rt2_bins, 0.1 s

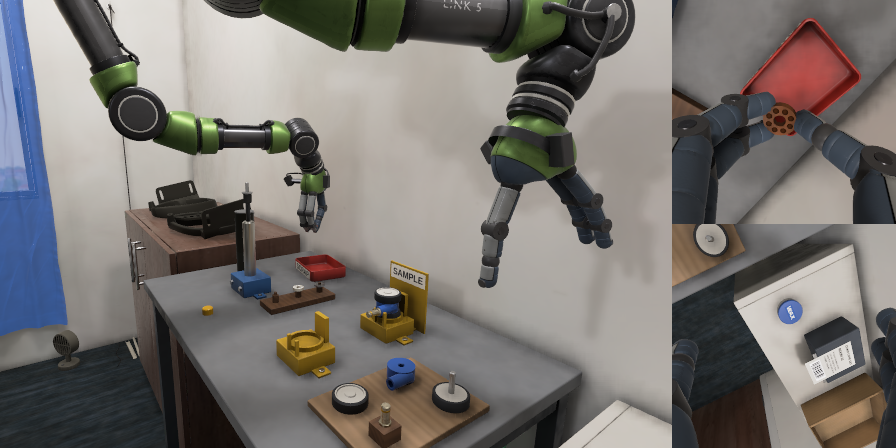R 706 -327 240, 24 -3 -97, 97 1 24, 126, tips 0 -75 146, 12 74 147, -12 74 147. L 606 337 135, -2 -1 -100, 68 73 -2, 12, tips 0 14 144, 12 -15 146, -12 -14 146. Base. Camera 354 -679 366, 29 93 -21, 96 -29 1

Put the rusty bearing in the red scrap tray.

0 128 128 128 128 128 128 0 128 128 128 128 128 128 128 128 128 131 129 118 129 128 129 255 128 128 128 128 128 128 128 128 128 128 128 128
